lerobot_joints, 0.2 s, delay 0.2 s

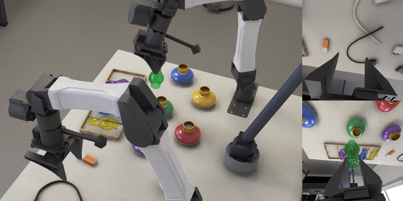R joints 32 4 91 69 93 8, 325 -133 160, 26 11 -96, -40 92 0, 30. L joints 0 26 76 80 87 -3, 397 296 108, -3 -5 -100, 4 100 -5, 75. Camera -78 1066 1100, 25 -72 -65, -93 -36 4
{"right_j1.pos": 32.5, "right_j2.pos": 4.0, "right_j3.pos": 90.9, "right_j4.pos": 69.0, "right_j5.pos": 92.6, "right_j6.pos": 8.5, "right_grip.pos": 40, "left_j1.pos": -0.3, "left_j2.pos": 26.2, "left_j3.pos": 75.5, "left_j4.pos": 80.0, "left_j5.pos": 87.3, "left_j6.pos": -2.7, "left_grip.pos": 100}

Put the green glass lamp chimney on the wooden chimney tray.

{"right_j1.pos": 20.1, "right_j2.pos": 15.5, "right_j3.pos": 76.8, "right_j4.pos": 71.1, "right_j5.pos": 90.0, "right_j6.pos": 1.5, "right_grip.pos": 38, "left_j1.pos": -0.3, "left_j2.pos": 26.2, "left_j3.pos": 75.5, "left_j4.pos": 80.0, "left_j5.pos": 87.3, "left_j6.pos": -2.7, "left_grip.pos": 100}
